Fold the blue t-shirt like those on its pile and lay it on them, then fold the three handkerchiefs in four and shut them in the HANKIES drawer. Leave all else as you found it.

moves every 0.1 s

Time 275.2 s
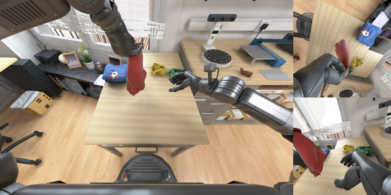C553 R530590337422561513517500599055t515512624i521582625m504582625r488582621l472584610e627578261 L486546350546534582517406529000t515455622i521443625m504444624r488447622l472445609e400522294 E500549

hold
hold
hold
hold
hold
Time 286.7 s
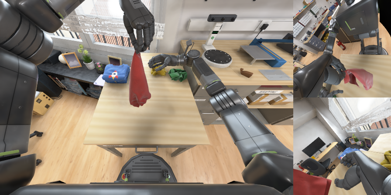C553 R509589372421526445443499582053t515513624i521581625m504581625r488581621l473583610e577583303 L491546338499600502433498575000t515456622i521443625m504444624r488447622l472445609e429524306 E500549

L502499497488498490500t502494498
L502500496488499489500
L502499496488500489500l500501500
L502500495489500489500
L503500495489499489500i500507498m500502500
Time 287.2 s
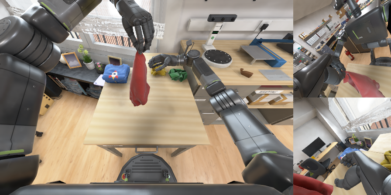C553 R509589372421526445443500582053t515513624i521581625m504581625r488581621l473583610e577583303 L493546336518596480435527571000t515456622i521443625m504444624r488447622l472445609e428532309 E500549

L504500494488499489500
L504500494488499489500e499525505
L504501495488499489500t501493498r500501500e499529504
L504501495488499489500e500531503
L503500495490499491500t501492497i499507498l500501500e501524503
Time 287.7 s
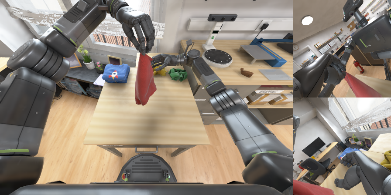C553 R509589372421526445443500582053t515513624i521581625m504581625r488581621l473583610e578583303 L496546333537584461441554561000t515456622i522443625m504445624r488448622l472446609e426545310 E500549

L503500495493500493500m500502500e502520501
L501500497496500496500e502510501
Lm500502499r500501500
Lt502491497i499508497l500501500
L500499498
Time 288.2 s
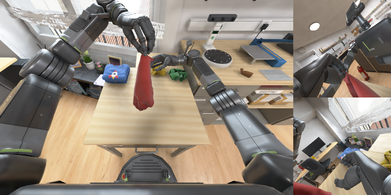C553 R509589372421526445443499582053t515513624i521581625m504581625r488581621l473583610e578583303 L497546332543579455445562556000t515456622i521444625m504446624r488449622l472447609e426550311 E500549

hold
hold
hold
hold
hold
